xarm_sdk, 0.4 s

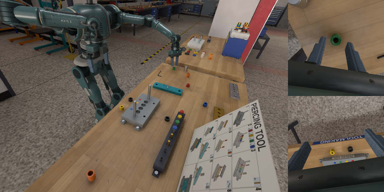R 340 -344 206, 0 0 -100, -1 100 0, 110. L 639 258 49, 17 -11 -98, -55 -83 0, 40. Base. Camera 827 -895 549, -29 74 -61, 91 41 6
right.set_servo_cartesian([340.1, -344.0, 205.6, -179.7, 0.0, -179.6])
right.set_gripper_position(850)
left.set_servo_cartesian([638.6, 258.1, 49.2, -179.8, -11.6, -33.4])
left.set_gripper_position(312)
base.move(0.0, 0.0, 0.0)

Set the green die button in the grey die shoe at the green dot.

right.set_servo_cartesian([340.1, -343.9, 205.6, -179.7, 0.0, -179.6])
left.set_servo_cartesian([640.5, 257.2, 33.9, -179.8, -11.6, -33.6])
